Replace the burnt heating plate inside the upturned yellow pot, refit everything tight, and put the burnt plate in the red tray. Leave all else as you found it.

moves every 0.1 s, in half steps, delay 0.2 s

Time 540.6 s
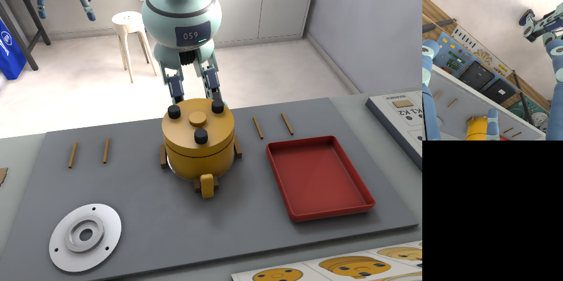C548 R402574444500600501593499537142t500418647i571541647m429541647e455464494

hold
B502498498
B508493495
B517487490
B525480484
B531474479
B536470476
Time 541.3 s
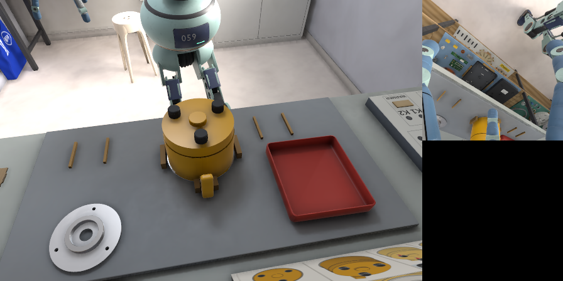C548 R396574437500600500594500534142t500418647i571541647m429541647e451464486

B539467474
B541465473
B541466473
B539467474
B536470476
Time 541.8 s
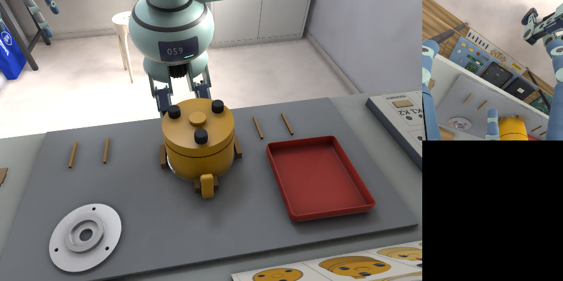C548 R378574417501600501597499524142t500418647i571541647m429541647e439464462

B532473478
B526478482
B520484487
B512491493
hold
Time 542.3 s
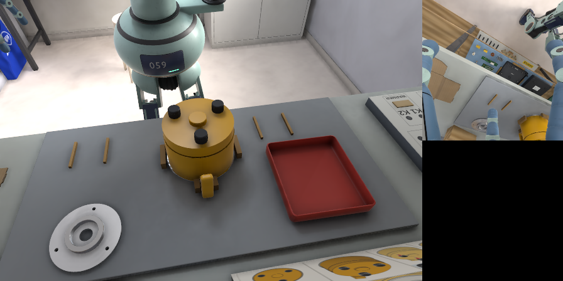C548 R365575406501600501598499518142t500418647i571541647m429541647e427464445

hold
hold
hold
hold
hold
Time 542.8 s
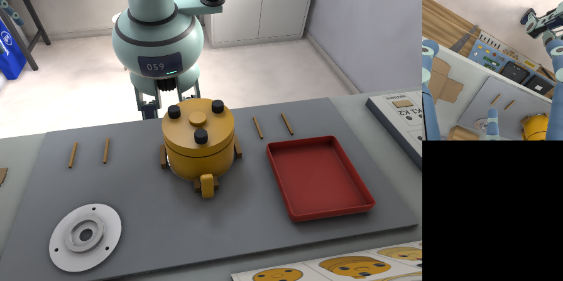C548 R365574406500600500598499517142t500418647i571541647m429541647e427464444

hold
R517500495500520500500t500502500i498499500m502499500
R536500489500544500500t500512500i490494500m510494500
R554500482500564500500i490494500m510494500
R567498478499576499500t500510499i491495499m509495499
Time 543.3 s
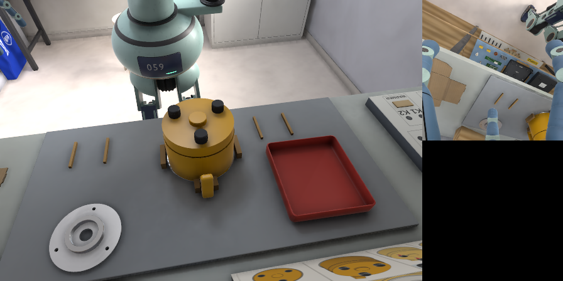C548 R368574405500600500600500501138t500423647i567538647m433539647e429463444

R586498472499580499500t500507499i491495499m509495499
R599500468499582499500t500505500i490495500m510495500
R604500468499582499500t500505500i489494500m511494500
R604500468500582497500t500506500i489494500m511494500
R606500467500582497500t500508500i490494500m510494500
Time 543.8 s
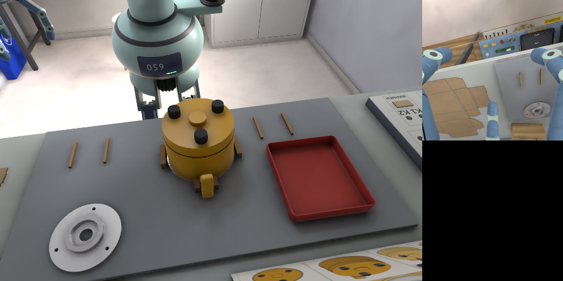C548 R395574396499600500568500426102t500437646i549529647m451529647e441460449

R605500465500582497500t500509500i490494500m510494500
R605500465497582497500t500509500i490494500m510494500
R603502467497582497500t500509500i490494500m510494500
R605500465499582496500t500508500i490494500m510494500
R605500465500582497500t500512500i490494500m510494500
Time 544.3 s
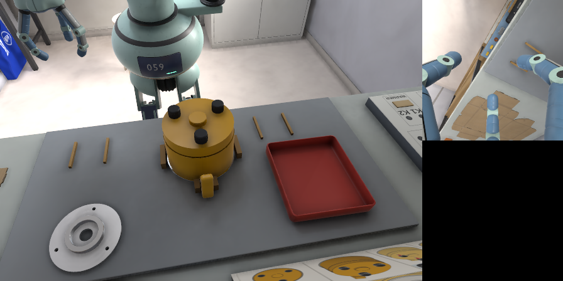C548 R424574388499600500495500400069t500451646i534520647m466520647e448458453

R605502465500582497500t500512500i490494500m510494500
R606502467499582496500t500512500i496497500m504497500
R606502467499582496500t500512500i496497500m504497500
R605502465500580497500i499500500m501500500
R605502465500582497500t500509497i485492494m515492494
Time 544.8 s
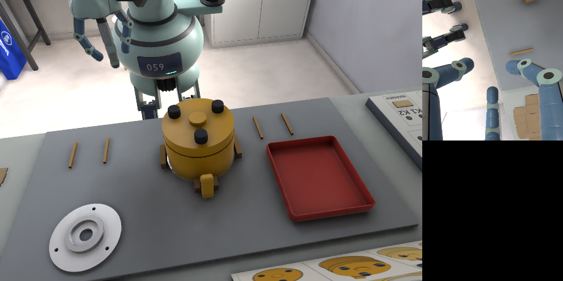C548 R453575379499600500426499432041t500469647i524513647m476513647e451459449

R606502464497584497500t500504500i498499500m502499500
R606504464497584497500t500511496i487492494m513492494
R605506465500582497500t500500501i506503502m494503502
R603506467500582497500
R600508467500582497500
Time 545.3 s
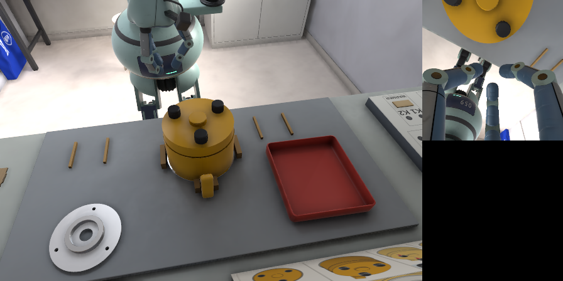C548 R482576370499600500400499505024t500478645i516509644m484509644e458463439

R586510472500582497500t500498501
R569510477499580499500i501501501m499501501
R550510483499568499500
R533512488500554497500
R516508493500530497500
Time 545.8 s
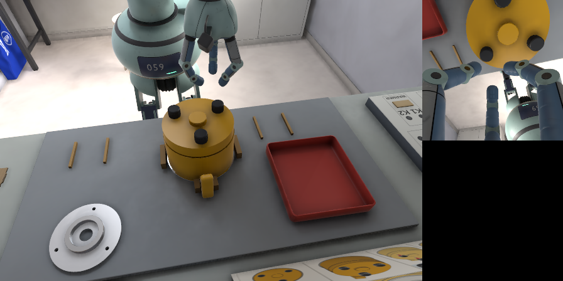C548 R501578364499600500424499565035t500474646i522513647m478513647e467469430

hold
hold
hold
R499510501
R496522504
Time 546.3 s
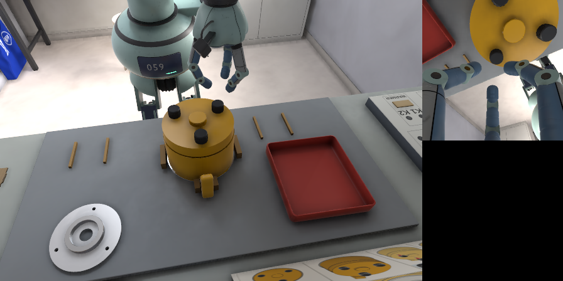C548 R503579363500600500433500575035t500474646i522513647m478513647e468470428

R493532504
R493536501499502501500
R496532501
R497524503
R499512501
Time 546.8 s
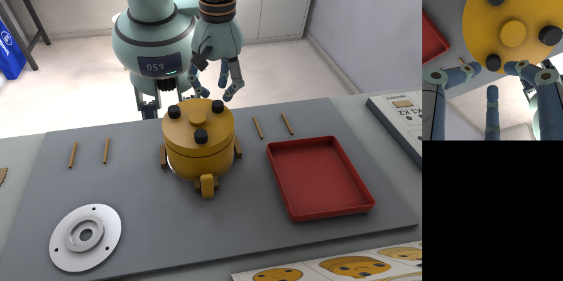C548 R501587364500600500434500575035t500474646i522513647m478513647e469471426

hold
hold
R500508500
R500518500
R500522500
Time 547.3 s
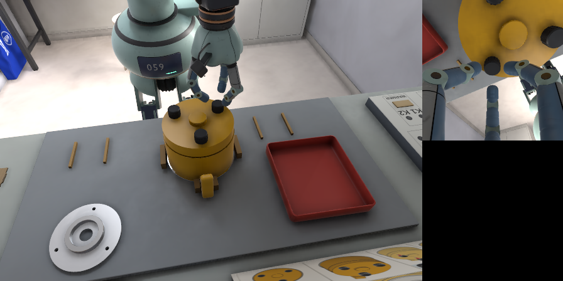C548 R501590364500600500434500575035t500474646i522513647m478513647e469472425

R500522500
R500518500
R500512500
R500506500
hold
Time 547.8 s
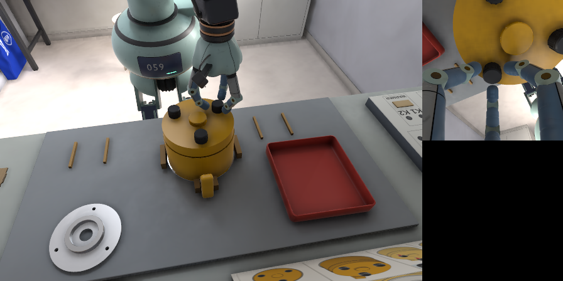C548 R501594364500600500434500575035t500474646i522513647m478513647e470474423

hold
R500500500499498499500t500504500i495497500m505497500
hold
R500500500500498500500t500504500i495497500m505497500
R500500500500496500500t500504500i495497500m505497500
R500502500500488500500t500504500i495497500m505497500
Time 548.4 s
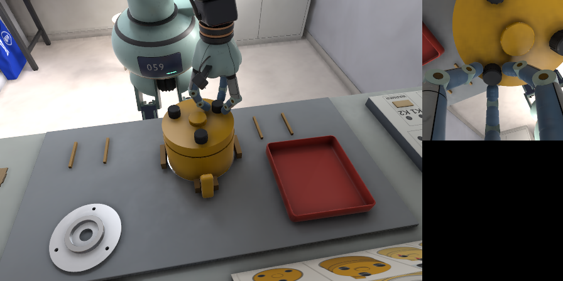C548 R501594364500600500433500574026t500478646i518510647m482510647e470474423

R500502500500476500500t500499500i500500499m505497499
R500502500500448500500t500502499i496497498m503498498
R500502500500420500500t500507497i491494495m508496495
R500500500500402500500t500511496i487491494m512495494
R501500499499394501500t500511495i486489492m515496493
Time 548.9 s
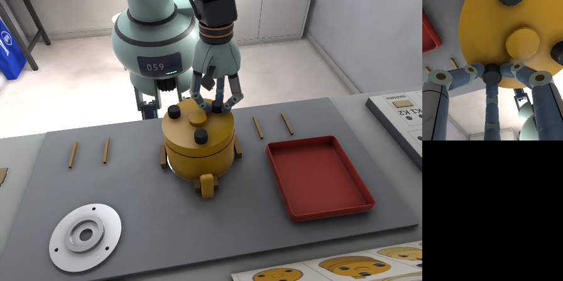C548 R501595365500600500410500543021t500480646i516511647m485506646e470474422

R501498499499390501500i486488492
R500498500500390500500t500509496
R500498500500392500500i487487492m515496493
R500498500499392501500m515497493
R503498500499390501500
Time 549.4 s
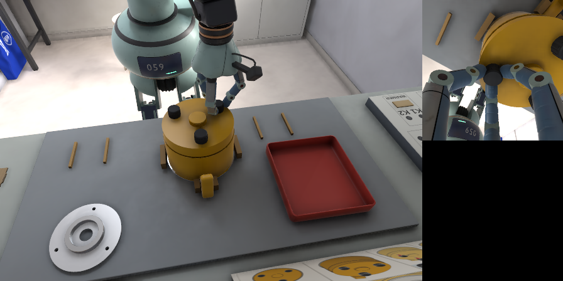C548 R501595364500600500417500445019t500482646i515511647m485506646e470474422

R503498500500390500500
R501498501501390501500
R501498501500390500500
R501498501500390500500
R501498501499392501500
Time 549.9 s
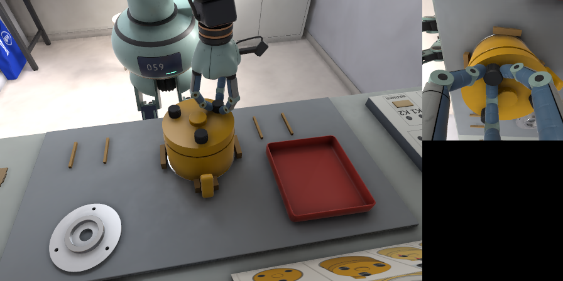C548 R501595364500600500496500400019t500482646i515511647m486507646e470474422

R503498503499390501500i487486492m515498493
R501498504500390503500
R500498503500390503500
R500500503501390501500
R498498504500392500500
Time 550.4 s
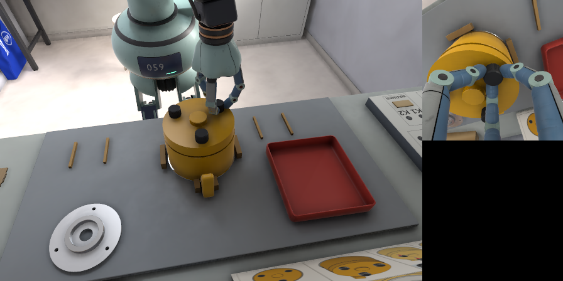C548 R501595364500600499590500456019t500482646i516510647m486508646e470474422

R498498504500390500500
R498500504500392503500
R497500503499390501500
R497498503499390501500
R497498503499390501500
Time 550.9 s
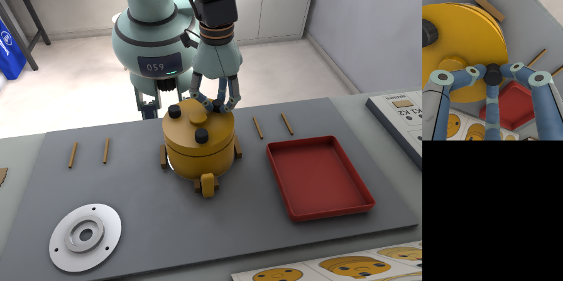C548 R501595364501600500584500554019t500482646i516510647m486508646e470474422

R496500501499390501500
R496500501499392501500i487486491m515498493
R496498501500396503500
R496500498500410503500
R496500498500444500500
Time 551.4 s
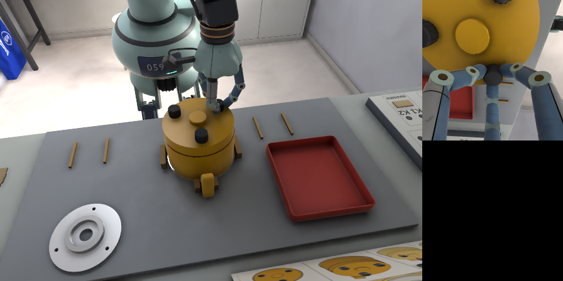C548 R501594365500600500497500600019t500482646i516510647m486508646e470474422

hold
hold
hold
R500500500500500500500m515499493
hold
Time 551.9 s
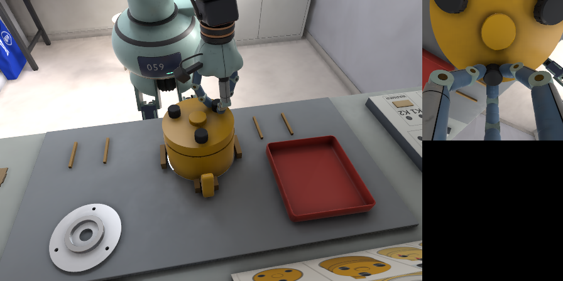C548 R501594365500600500472500596019t500482646i516510647m486508646e470474422

hold
hold
R500500500500500500500
hold
hold
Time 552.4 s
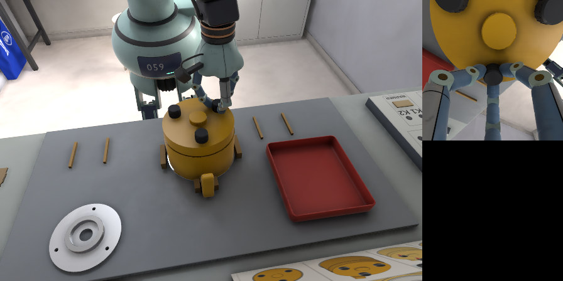C548 R502595365500600500472500596019t500482646i517509647m487509646e471474422

Ri485488491m513498494
hold
R497500500500502500500t500504498i492494496m507499497
R496498498500504500500t500499500i500499500m501500500
R496498498500506500500t500498500i502501500m498501500
R496500498500508500500t500497500i503502500m497502500
R497500500500530500500
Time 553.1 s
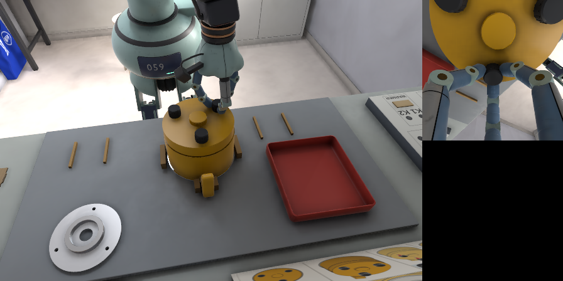C548 R501594365500600500474500597023t500480646i518510647m485509647e471474422

R500500500500568500500i502501500m500501499
R500500500500596500500
R500500500500608497500t500501500
R500500500500614497500
R500500500500616500500
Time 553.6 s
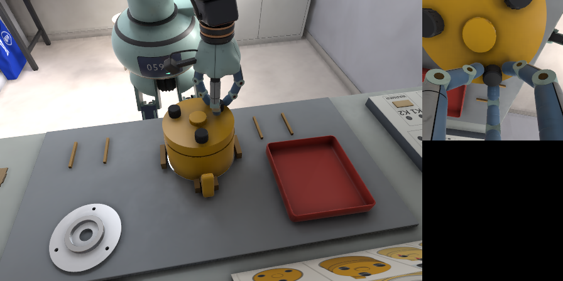C548 R501595365500600500540500592028t500478646i521511647m483512646e470474423

R503500500501616501500
R503498500501618499500
R500500500501616499500
R499500501501616499500
R500500500500618500500
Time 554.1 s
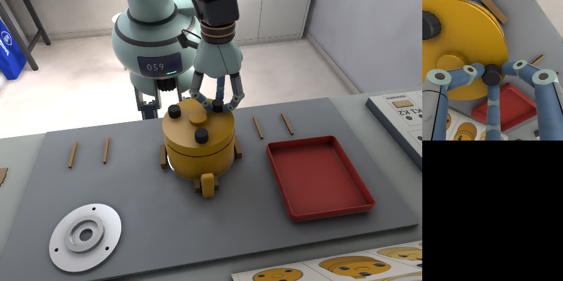C548 R501594365500600500600500505027t500479646i521511647m483511646e470474423

R500500500500616500500
R500500500501616499500
R500500500501616499500
R500500500500616500500
R500500503500616500500m500498500
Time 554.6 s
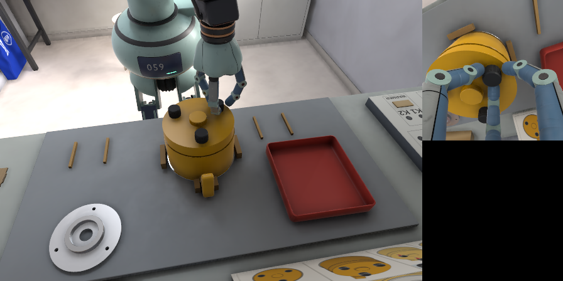C548 R501594365500600500558500418027t500479646i521511647m483512646e470474422

R500500503500616497500
R500500500500616497500m501498500
R500500500500616500500
R500500500500616500500m502498499
R500500500501616499500
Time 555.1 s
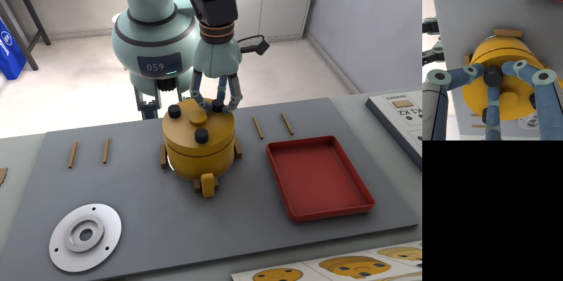C548 R501594365500600500443500418027t500479646i521511647m483511646e470474423

R500498500501618499500
R501500499500612500500
R501500499500604500500
R500500500500578500500
R500500500500538500500m500500499
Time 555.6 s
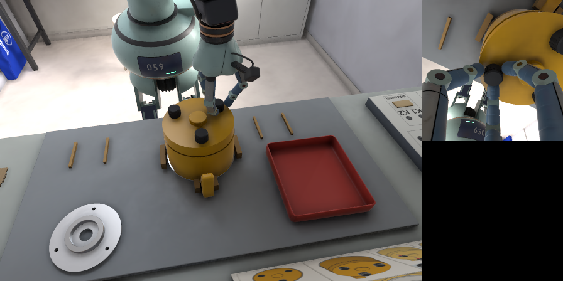C548 R501594365500600500400500501027t500479646i521511647m484510646e470474422

hold
hold
Rm500499500
Rt500504500i494498499m497500501
R500500500500498500500
Rt500504501i495498500
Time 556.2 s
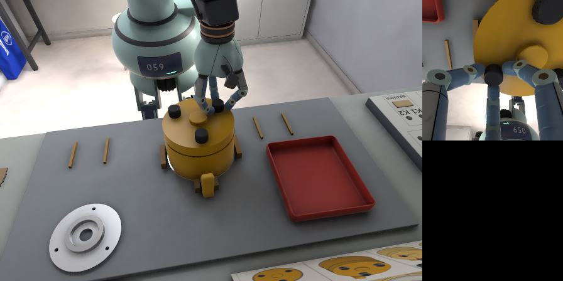C548 R501594365500600500404500527026t500480646i520511647m483511645e470474423

R500500500500498500500t500499500i499499499m500500501
R499500501500492500500t500503498i495496497m505497498
R499502501500484500500t500506496i491494495m509495496
R501500501500462500500t500507497
R501500501500430500500t500505498i493496497m505497498
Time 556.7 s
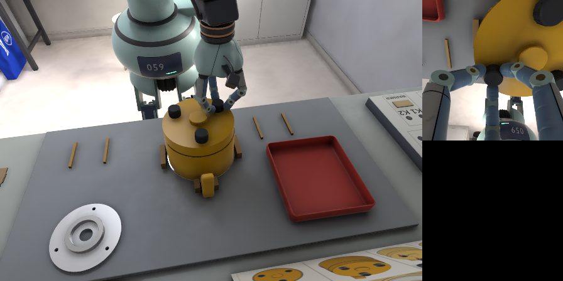C548 R501595365500600500402500520021t500482646i516509646m483509645e470474422

R500500500500406500500t500506498i492494496m506497498
R500498500499392501500t500507497i491493495m507496497
R501498501499386501500t500508497i490492495m509495496
R501500501500386500500t500509496i488491494m511494495
R500500500500386500500
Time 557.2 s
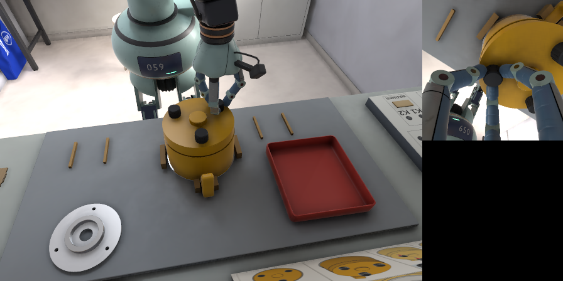C548 R501595365500600500416500445021t500483646i516510646m483509645e471474423

R500498500500384500500
R501498501500384500500i489491494
R500500500499384501500
R500500500499386501500
R503498500500384500500
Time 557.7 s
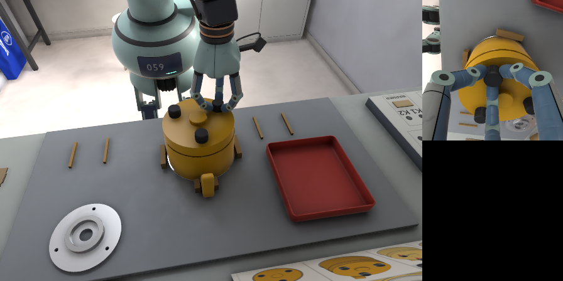C548 R501595365500600500521500402020t500483646i515510646m483509645e470474423

R503500500501384501500
R501500501499386501500
R501498501499386501500i491491494m512496494
R501500501500386500500
R501500501500384500500
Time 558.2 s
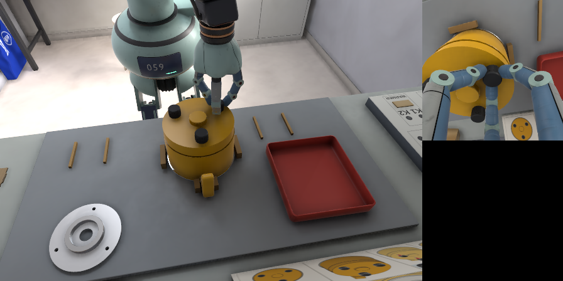C548 R501594365500600499593500464020t500482646i514509646m483508646e470474423

R501498501499384501500
R501500501499384501500
R501500501499384501500
R500498500499386501500
R501498501499386501500t500510495m510496495
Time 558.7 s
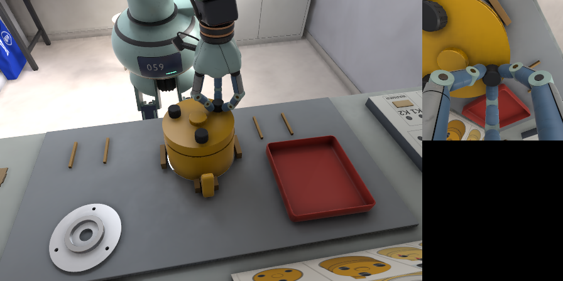C548 R501594365500600500566500575020t500482646i515508646m484508645e470474423

R501500501500388500500
R500500500501396501500
R500498500499422501500
R501498501500464500500
R501498501500492500500t500508496i492493495m507496497
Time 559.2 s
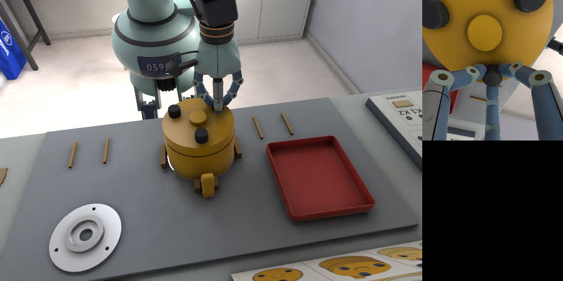C548 R501594365500600500482500598020t500482646i516508646m484509645e470474423

Rt500507497i493494496m505497498
hold
Rt500504499i496497499m502499499
R500500500500502500500t500501500i499500500m501500500
R500500500500506500500t500498500i502501500m498501500
R500500500500508500500
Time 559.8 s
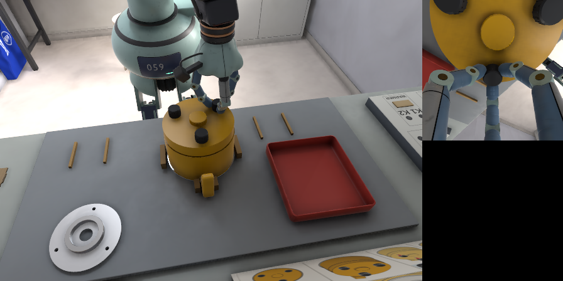C548 R501594365500600500473500596022t500481646i517508647m484509645e470474423

R500500500500530500500
R500500500500568500500
R500500500501596499500m501500500
R500500500501608499500
R500500500500614500500
